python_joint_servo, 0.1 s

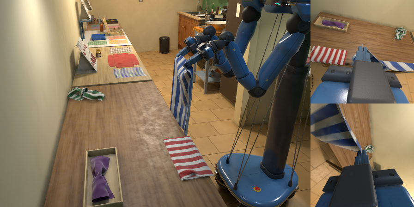R joints -16 16 136 -13 -98 -83, 568 -129 1146, 82 0 -58, 58 0 82, 2. L joints -22 18 134 -19 -93 10, 579 95 1168, 87 0 -50, 0 -100 0, 3. Torso joints 688. Base. Camera 993 1323 1540, -17 -89 -42, -98 20 -2
right.servo_j([-0.273, 0.276, 2.373, -0.220, -1.706, -1.444])
right.gripper.move(0.002)
left.servo_j([-0.377, 0.306, 2.341, -0.329, -1.623, 0.179])
left.gripper.move(0.003)
torso.move(0.688)
base.move(0.000, 0.000, 0.000)

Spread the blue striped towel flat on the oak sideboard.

right.servo_j([-0.265, 0.258, 2.322, -0.202, -1.724, -1.434])
right.gripper.move(0.000)
left.servo_j([-0.369, 0.275, 2.295, -0.306, -1.627, 0.199])
left.gripper.move(0.000)
